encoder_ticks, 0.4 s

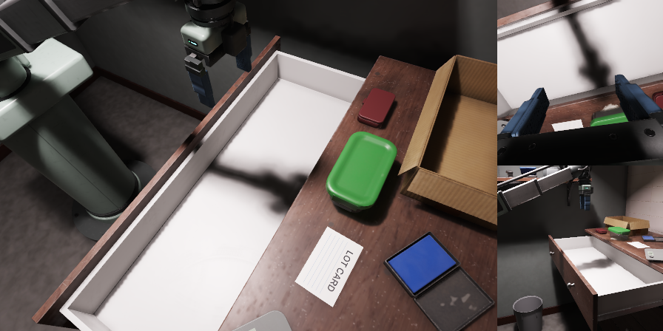R joints -16 111 149 169 0 -111 16, 786 206 384, 0 0 -100, 0 100 0, 94. Camera 1095 -81 757, -38 38 -84, 79 60 -9
1870,3310,149,169,2048,786,2226,94

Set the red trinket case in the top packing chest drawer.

1864,3303,153,173,2048,793,2266,78
